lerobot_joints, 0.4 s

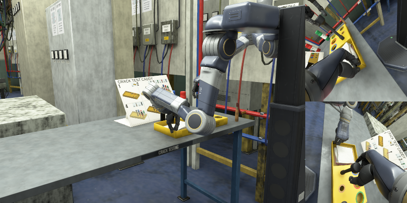R joints 29 103 -108 121 60 -41 53, 360 11 186, 0 -1 -100, 57 82 -1, 34, tips 15 13 124, 15 81 126, 7 43 74, -10 40 66, -22 39 59. L joints 86 22 -75 99 60 -105 -86, 341 227 38, -1 0 -100, 0 100 0, 0, tips 15 -40 124, 24 -53 126, 7 -53 125, -10 -43 56, -22 -42 51. Torso joints 635. Base. Camera -556 981 420, 80 -57 -20, -58 -81 -2
{"right_j1.pos": 28.7, "right_j2.pos": 102.6, "right_j3.pos": -108.2, "right_j4.pos": 121.2, "right_j5.pos": 60.4, "right_j6.pos": -41.3, "right_j7.pos": 53.5, "right_grip.pos": 36, "right_thumb_x.pos": 15.3, "right_thumb_y.pos": 12.8, "right_thumb_z.pos": 124.0, "right_index_x.pos": 14.8, "right_index_y.pos": 80.6, "right_index_z.pos": 125.6, "right_middle_x.pos": 6.5, "right_middle_y.pos": 43.4, "right_middle_z.pos": 74.2, "right_ring_x.pos": -10.2, "right_ring_y.pos": 40.1, "right_ring_z.pos": 65.7, "right_little_x.pos": -21.7, "right_little_y.pos": 39.4, "right_little_z.pos": 59.2, "left_j1.pos": 85.5, "left_j2.pos": 21.9, "left_j3.pos": -75.1, "left_j4.pos": 99.2, "left_j5.pos": 60.0, "left_j6.pos": -104.9, "left_j7.pos": -85.9, "left_grip.pos": 0, "left_thumb_x.pos": 15.1, "left_thumb_y.pos": -40.3, "left_thumb_z.pos": 123.5, "left_index_x.pos": 24.0, "left_index_y.pos": -52.7, "left_index_z.pos": 125.8, "left_middle_x.pos": 6.7, "left_middle_y.pos": -52.9, "left_middle_z.pos": 125.1, "left_ring_x.pos": -10.4, "left_ring_y.pos": -43.2, "left_ring_z.pos": 55.7, "left_little_x.pos": -22.4, "left_little_y.pos": -41.7, "left_little_z.pos": 50.8, "t1.pos": 634.9, "forward.pos": 0.0, "left.pos": 0.0, "turn_left.pos": 0.0}

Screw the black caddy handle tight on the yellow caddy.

{"right_j1.pos": 31.4, "right_j2.pos": 103.7, "right_j3.pos": -109.6, "right_j4.pos": 113.5, "right_j5.pos": 95.0, "right_j6.pos": -29.7, "right_j7.pos": 0.1, "right_grip.pos": 36, "right_thumb_x.pos": 15.9, "right_thumb_y.pos": 12.6, "right_thumb_z.pos": 124.0, "right_index_x.pos": 14.8, "right_index_y.pos": 80.9, "right_index_z.pos": 125.6, "right_middle_x.pos": 6.5, "right_middle_y.pos": 43.4, "right_middle_z.pos": 74.3, "right_ring_x.pos": -10.3, "right_ring_y.pos": 40.2, "right_ring_z.pos": 65.8, "right_little_x.pos": -21.5, "right_little_y.pos": 39.3, "right_little_z.pos": 58.7, "left_j1.pos": 85.5, "left_j2.pos": 22.0, "left_j3.pos": -75.1, "left_j4.pos": 99.2, "left_j5.pos": 59.8, "left_j6.pos": -104.9, "left_j7.pos": -86.0, "left_grip.pos": 0, "left_thumb_x.pos": 21.0, "left_thumb_y.pos": -76.5, "left_thumb_z.pos": 102.5, "left_index_x.pos": 17.6, "left_index_y.pos": -29.8, "left_index_z.pos": 113.9, "left_middle_x.pos": 4.0, "left_middle_y.pos": -32.0, "left_middle_z.pos": 112.1, "left_ring_x.pos": -10.7, "left_ring_y.pos": -42.6, "left_ring_z.pos": 56.2, "left_little_x.pos": -22.1, "left_little_y.pos": -41.7, "left_little_z.pos": 50.8, "t1.pos": 635.3, "forward.pos": -0.1, "left.pos": -0.1, "turn_left.pos": 0.0}
